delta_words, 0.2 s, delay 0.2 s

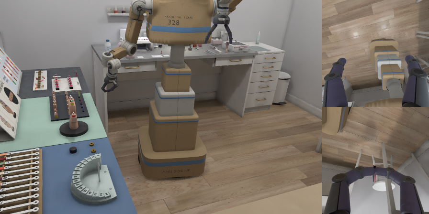R -326 750 1779, -24 92 30, -79 0 -62, 0, tips 0 -8 130, 0 6 130. L 342 325 1576, 0 100 0, -99 0 -17, 126, tips 0 75 146, 0 -74 147. Base. Camera 1412, 2 43 90, 100 -5 0

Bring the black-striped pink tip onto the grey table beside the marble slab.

R left 30 up 64 near 19 tipaway 4 ccw 17 tipleft 4t500501500i500499499 L right 0 B500500500
